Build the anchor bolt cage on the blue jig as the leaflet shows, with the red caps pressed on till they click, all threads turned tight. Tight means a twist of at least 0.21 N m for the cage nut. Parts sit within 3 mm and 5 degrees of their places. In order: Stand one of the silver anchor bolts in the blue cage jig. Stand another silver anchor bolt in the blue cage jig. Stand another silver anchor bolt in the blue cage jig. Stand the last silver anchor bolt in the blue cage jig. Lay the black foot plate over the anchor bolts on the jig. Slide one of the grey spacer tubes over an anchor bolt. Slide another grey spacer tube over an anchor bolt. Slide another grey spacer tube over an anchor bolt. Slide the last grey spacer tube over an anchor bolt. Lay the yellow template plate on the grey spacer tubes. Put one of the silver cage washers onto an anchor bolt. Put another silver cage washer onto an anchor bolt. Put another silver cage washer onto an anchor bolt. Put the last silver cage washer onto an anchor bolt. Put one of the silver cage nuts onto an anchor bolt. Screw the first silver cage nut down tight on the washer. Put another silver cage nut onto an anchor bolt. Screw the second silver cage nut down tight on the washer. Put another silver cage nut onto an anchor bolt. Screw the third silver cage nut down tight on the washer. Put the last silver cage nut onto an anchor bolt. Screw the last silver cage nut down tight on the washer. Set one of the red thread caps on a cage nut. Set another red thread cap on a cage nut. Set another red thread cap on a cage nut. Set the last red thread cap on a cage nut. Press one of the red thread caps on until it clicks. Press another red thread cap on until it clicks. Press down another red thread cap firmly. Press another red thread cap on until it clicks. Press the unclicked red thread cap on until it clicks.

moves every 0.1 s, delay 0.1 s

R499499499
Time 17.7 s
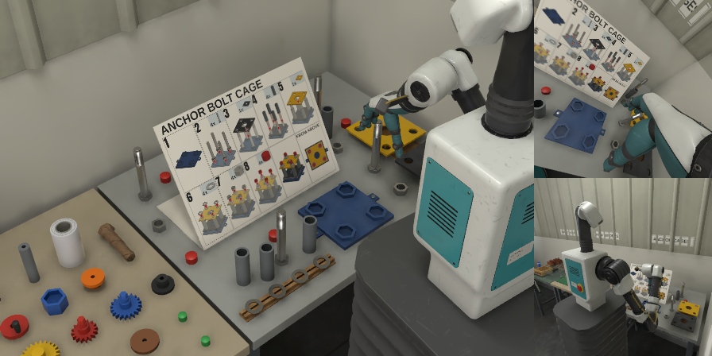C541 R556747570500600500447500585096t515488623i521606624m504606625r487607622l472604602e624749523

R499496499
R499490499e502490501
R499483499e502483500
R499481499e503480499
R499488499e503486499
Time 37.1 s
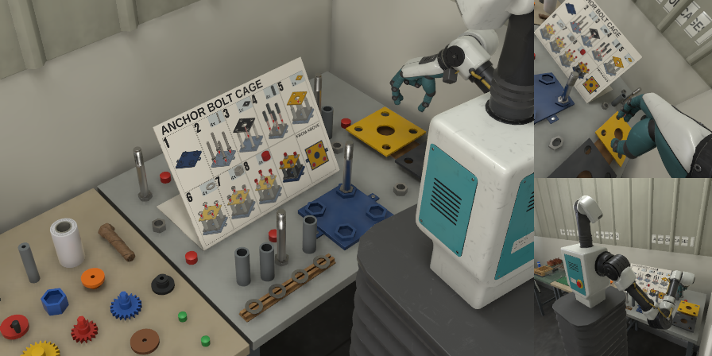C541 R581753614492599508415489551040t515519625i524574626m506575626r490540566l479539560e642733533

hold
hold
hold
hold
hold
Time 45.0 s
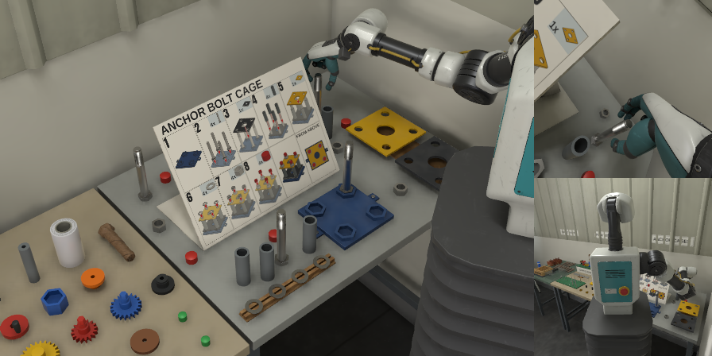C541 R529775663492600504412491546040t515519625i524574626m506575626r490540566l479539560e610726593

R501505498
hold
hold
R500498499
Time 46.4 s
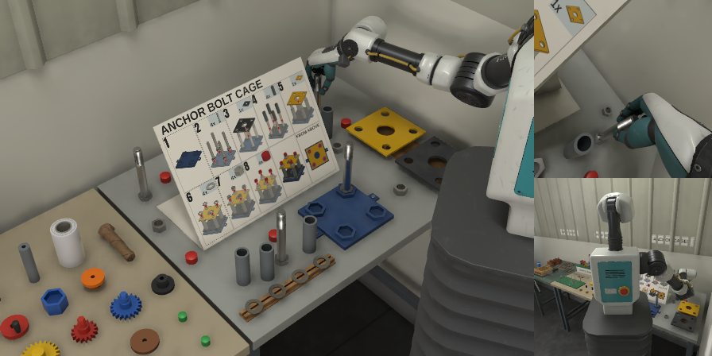C541 R529777663492600504412491546012t517535626i522563626m504561627r490540566l479539560e609726592

Rt500524491m501484493
Rt499525491m502484492
Rt498526490
hold
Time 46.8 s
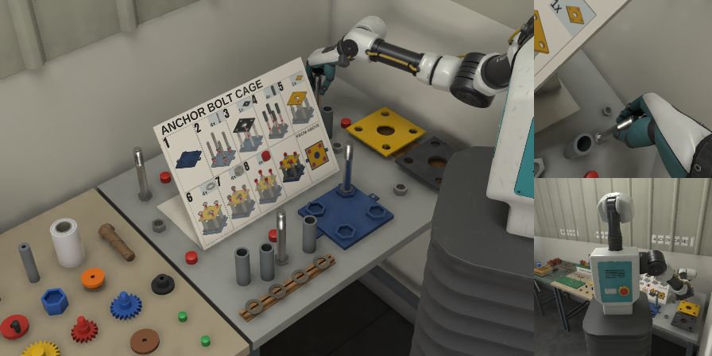C541 R529777663492600504412491546009t517536626i522562627m503559627r490540566l479539560e609726592

hold
R501488498
R501477498
R500460499501501501500
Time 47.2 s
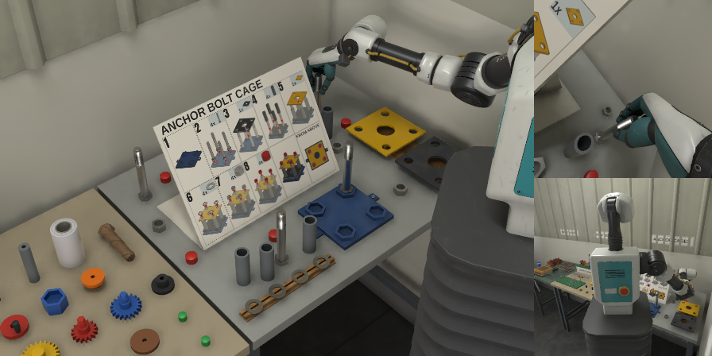C541 R529775663492600504412491546009t517536626i522562627m503559627r490540566l479539560e611726593

R500448498
R501439498501502501500
R501436498
R500436498
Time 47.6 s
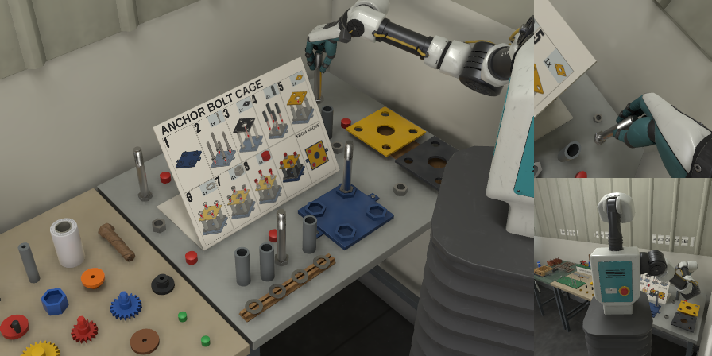C541 R529754663491599506413490548009t517536626i522562627m503559627r490540566l479539560e616720598

R500435499500501501500
R500435498501502501500
R500435496
R500437488501502500500
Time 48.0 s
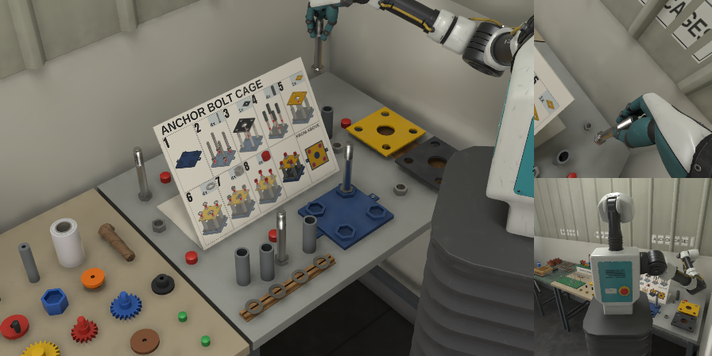C541 R529734663491599506414489549009t517536626i522562627m503559627r490540566l479539560e617714603

R499441478
R497453463501502501500
R495466451
R494480442
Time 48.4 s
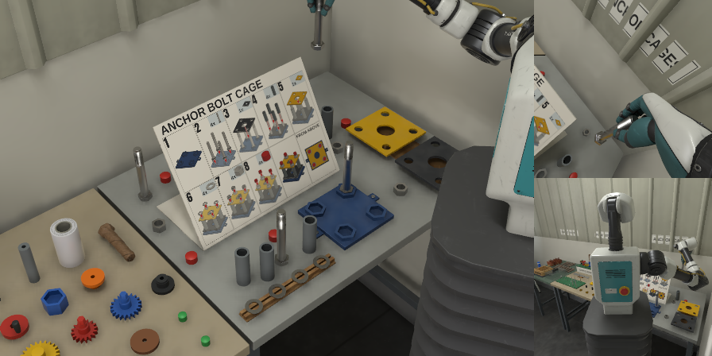C541 R528713651490599508415487551009t517536626i522562627m503559627r490540566l479539560e616709606

R494490438500501500500
R495496437500502500500
R499501440500502501500
R506516454
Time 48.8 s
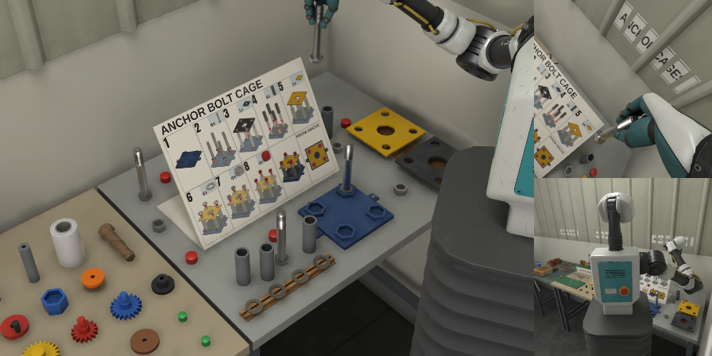C541 R526711631490599509416487553009t517536626i522562627m503559627r490540566l479539560e613715602

R512534467500501500500
R511548475501502500500
R506553475
R500554473500501501500
